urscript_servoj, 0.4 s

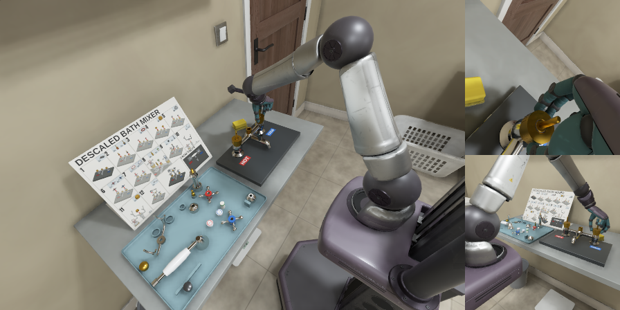R joints 11 36 0 89 -47 47 94, 592 -199 925, 1 0 -100, 27 -96 0, 38, tips 13 20 124, 24 73 125, 6 73 126, -10 41 57, -22 42 51. Torso joints 631. Base. Camera 121 470 1504, 50 -50 -71, -76 -64 -9
servoj([0.1930, 0.6246, 0.0019, 1.5477, -0.8216, 0.8257, 1.6387])
rq_move(155)
set_thumb([0.013, 0.020, 0.124])
set_index([0.024, 0.073, 0.125])
set_middle([0.006, 0.073, 0.126])
set_ring([-0.010, 0.041, 0.057])
set_little([-0.022, 0.042, 0.051])
set_torso([0.631])
set_base([0.000, 0.000, 0.0000])

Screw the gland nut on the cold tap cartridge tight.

servoj([0.1885, 0.6280, 0.0013, 1.5418, -0.8191, 0.8342, 1.6419])
rq_move(123)
set_thumb([0.015, 0.015, 0.124])
set_index([0.024, 0.079, 0.125])
set_middle([0.006, 0.079, 0.126])
set_ring([-0.010, 0.040, 0.061])
set_little([-0.022, 0.040, 0.055])
